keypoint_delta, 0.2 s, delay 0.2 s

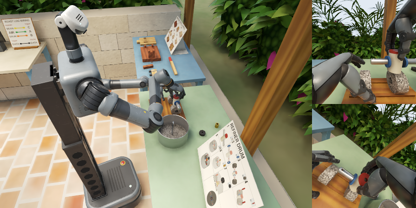R 124 857 1009, -2 100 0, 99 2 14, 35, tips 17 20 124, 26 71 125, 6 72 124, -14 43 56. L 85 926 1109, 52 70 -49, -85 35 -40, 93, tips 17 8 123, 29 -102 125, 6 -101 125, -13 -40 67. Base. Camera 1011, -1 67 74, 100 2 0

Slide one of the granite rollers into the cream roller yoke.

R500498500515501502486501498t504532490i499483495m500484494r500500500 L520531501498502500504498504t500500501i500500501m500501500r500500500 B500500500
